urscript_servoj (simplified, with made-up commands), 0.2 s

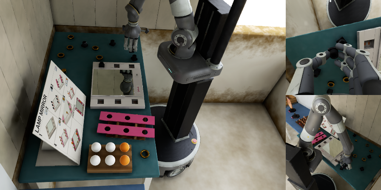R joints 51 21 -12 138 -3 25 -128, 208 -319 920, -5 -3 -100, 55 83 -5, 21, tips 0 -21 174, 30 15 176, 0 24 179, -30 15 176. Torso joints 812. Base. Camera 795 906 1923, -35 -59 -73, -91 41 11
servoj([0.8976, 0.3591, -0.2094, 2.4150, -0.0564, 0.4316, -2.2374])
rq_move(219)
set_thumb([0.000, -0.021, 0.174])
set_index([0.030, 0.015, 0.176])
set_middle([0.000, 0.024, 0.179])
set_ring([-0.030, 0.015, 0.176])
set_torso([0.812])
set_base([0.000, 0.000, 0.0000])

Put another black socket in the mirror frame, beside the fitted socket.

servoj([0.7397, 0.3395, -0.1972, 2.4174, -0.1829, 0.4704, -1.9721])
rq_move(244)
set_thumb([0.000, -0.015, 0.172])
set_middle([0.000, 0.013, 0.176])
set_base([0.000, 0.000, -0.0001])
